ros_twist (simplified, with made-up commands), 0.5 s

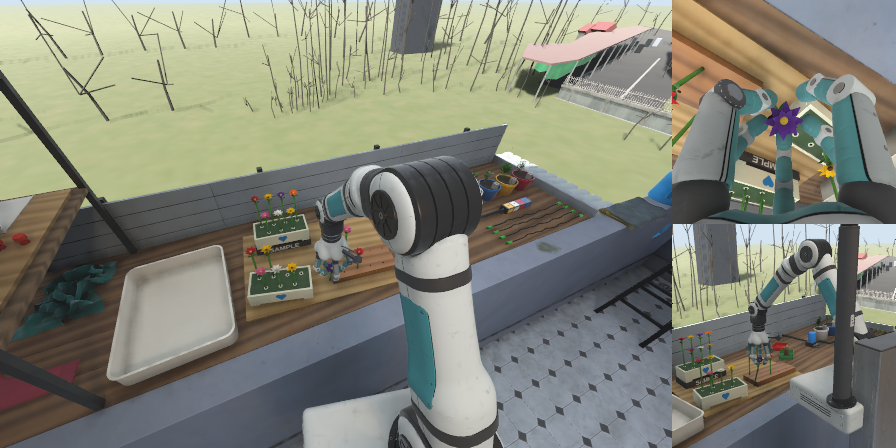R 559 97 183, 0 0 -100, 23 97 0, 34, tips 0 -25 146, 31 -10 146, 15 22 147, -14 19 145, -24 -8 146. Base. Camera 25 174 865, 73 -12 -67, -16 -99 0

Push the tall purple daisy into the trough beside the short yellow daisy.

twist: {linear: {x: 0.042, y: 0.000, z: 0.003}, angular: {x: 0.00, y: 0.00, z: 0.00}}
gripper: {position: 0.033}
thumb: {thumb_x: 0.000, thumb_y: 0.000, thumb_z: 0.000}
index: {index_x: 0.000, index_y: 0.000, index_z: 0.000}
middle: {middle_x: 0.000, middle_y: 0.000, middle_z: 0.000}
ring: {ring_x: 0.000, ring_y: 0.000, ring_z: 0.000}
little: {little_x: 0.000, little_y: 0.000, little_z: 0.000}
cmd_vel: {linear: {x: 0.000, y: 0.000}, angular: {z: 0.000}}
